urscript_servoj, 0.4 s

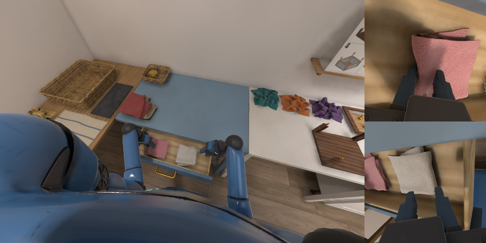R joints -13 -3 113 29 -101 21, 399 -31 792, 0 48 -87, 0 -87 -48, 30. L joints 31 -3 99 20 -102 -27, 389 315 705, 9 -34 -94, 0 -94 34, 30. Torso joints 617. Base. Camera 99 19 1530, 54 15 -83, 27 -96 0
servoj([-0.2347, -0.0599, 1.9719, 0.4993, -1.7543, 0.3665]) # right
rq_move(172) # right
servoj([0.5458, -0.0514, 1.7313, 0.3512, -1.7753, -0.4753]) # left
rq_move(175) # left
set_torso([0.617])
set_base([0.000, 0.000, 0.0000])

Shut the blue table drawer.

servoj([0.5804, -0.0371, 1.8178, 0.3578, -1.8819, -0.4722]) # left
